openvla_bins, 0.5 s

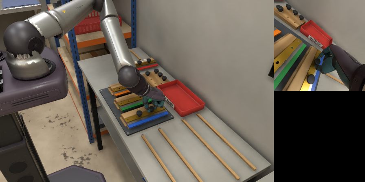R 67 74 968, 0 79 61, 89 -28 36, 11, tips 13 28 125, 17 63 125, 6 45 69, -10 42 61, -22 40 56. Base. Camera 1552, 0 -79 -61

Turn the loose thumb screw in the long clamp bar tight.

128 128 128 128 128 128 40 118 122 130 135 135 130 128 128 128 128 128 128 128 128 128 128 128 128
